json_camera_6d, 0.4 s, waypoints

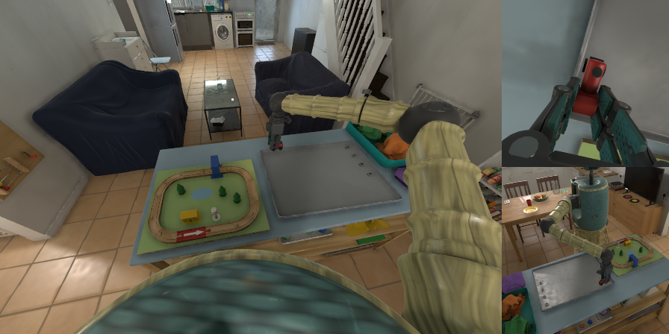R 123 -127 908, -1 68 74, 16 73 -67, 27. Base. Camera 662, 0 -68 -73
{"arm": {"position": [0.123, -0.127, 0.908], "rotation": [0.987, -0.113, 0.117, 0.162, 0.727, -0.667], "gripper": 0.027}, "base": [0.000, 0.000, 0.000]}

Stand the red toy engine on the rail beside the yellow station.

{"arm": {"position": [0.024, -0.060, 0.795], "rotation": [0.987, -0.116, 0.113, 0.162, 0.729, -0.664], "gripper": 0.017}, "base": [0.000, 0.000, 0.000]}
